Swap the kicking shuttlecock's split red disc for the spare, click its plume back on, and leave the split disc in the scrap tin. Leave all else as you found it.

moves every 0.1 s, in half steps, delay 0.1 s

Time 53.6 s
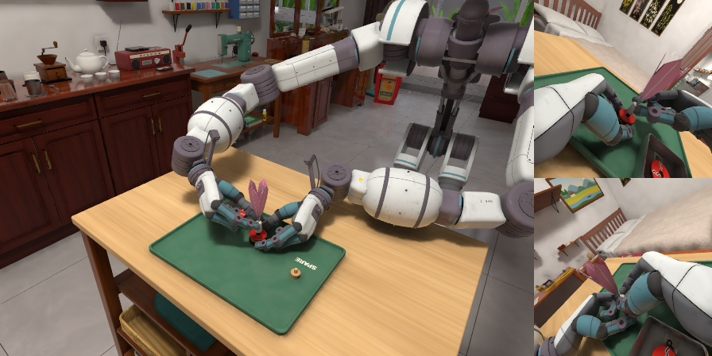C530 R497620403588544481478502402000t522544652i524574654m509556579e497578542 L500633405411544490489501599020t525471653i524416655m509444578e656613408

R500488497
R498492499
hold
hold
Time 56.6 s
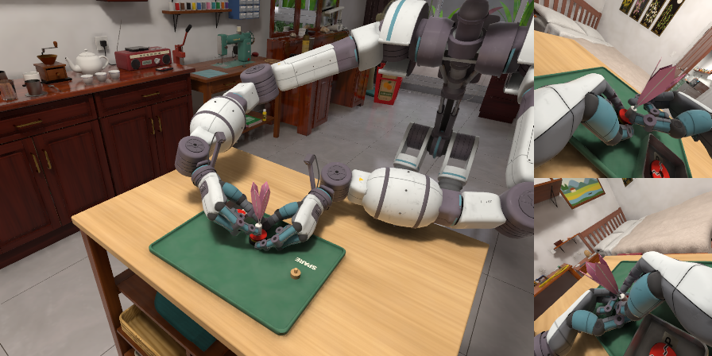C530 R498623404584550481478500402011t521536653i523581654m509554588e497578544 L500633405411544490489501599020t525471653i524416655m509444578e656613408

Rm500500503
Rt500501500m500500503
R497502498t500504501i500497501
R497500498
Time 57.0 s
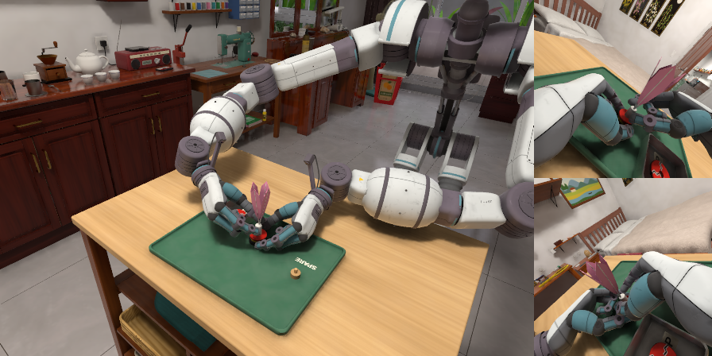C530 R498623404584550481478500402012t521535653i523581654m509554592e497577544 L500633405411544490489501599020t525471653i524416655m509444578e656613408

Rt500504500i500496500
Rt500506500i500494500
Rt500506500i501494500
Rt500505500i501495500
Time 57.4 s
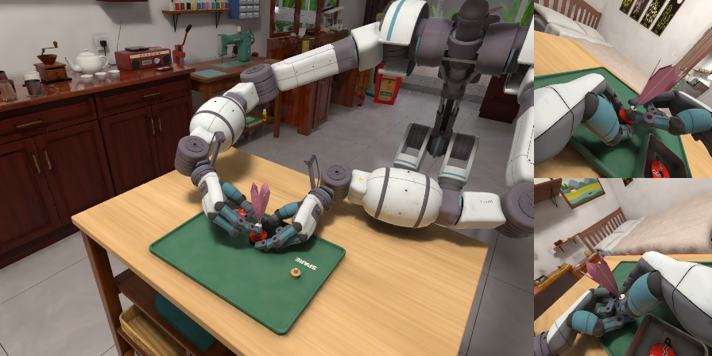C530 R498623403584550481478500402004t521540653i524576655m509554593e497577543 L500633405411544490489501599020t525471653i524416655m509444578e656613408

Rt501509497i502491497m500500499
Rt503527489i505474489m500500496
Rt506542479i508459478 Lt502453481
Rt506546475i508456474m500500496
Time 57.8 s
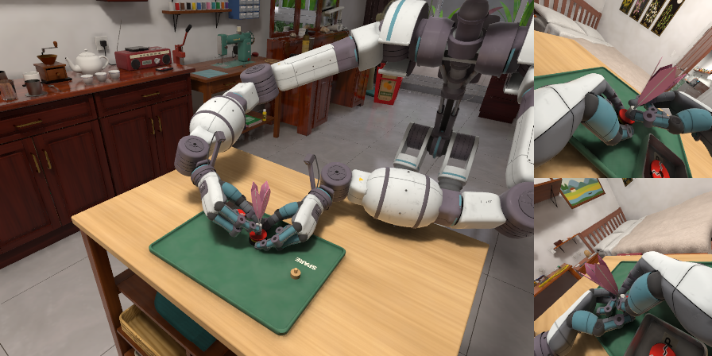C530 R498623403584550481478500402000t522543653i525573655m509554592e497577543 L500633405411544490489501599020t525471653i524416655m509444578e656613408

Ri507455474m500500496
Rt508544477m500500496
Rm500500496
Rm500500496
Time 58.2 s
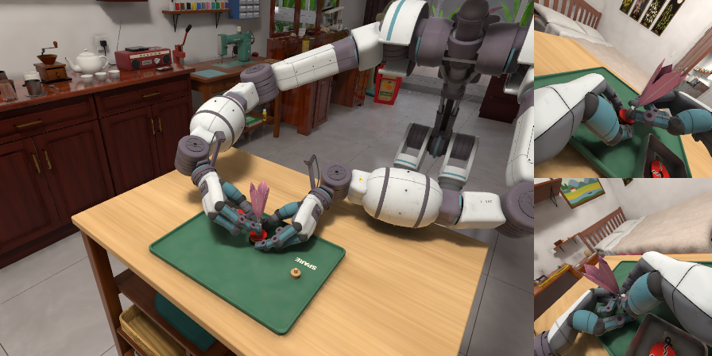C530 R498623404585550481478500402000t520545652i524573655m509554586e497577544 L500633405411544490489501599020t525471653i524416655m509444578e656613408

R498506496
R498512496t509544477m500500496
R497518498
R497526498
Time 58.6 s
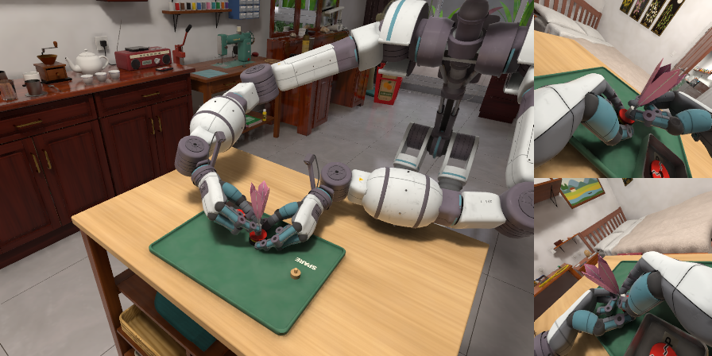C530 R498623404585550481478500402000t520545652i524573655m509554582e497578543 L500633405411544490489501599020t525471653i524416655m509444578e656613408

R497534498m500501498
R498542499
R498546499
R500544497
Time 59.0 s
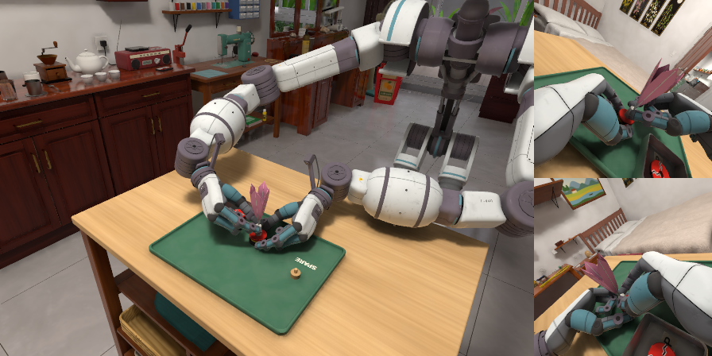C530 R498624404585549481478499402000t524545652i525573655m509555579e498579542 L500633405411544490489501599020t525470653i524416655m509444578e655613408

hold
hold
hold
R502530497
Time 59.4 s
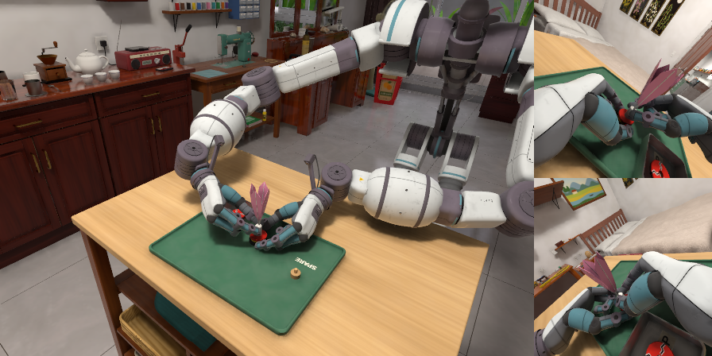C530 R498625404585549480478498402000t527545653i525573655m509555579e498580542 L500632405411544490490500599020t525470653i524415655m509444578e656613408

R502522497
R502512497
R502504497
R501498496
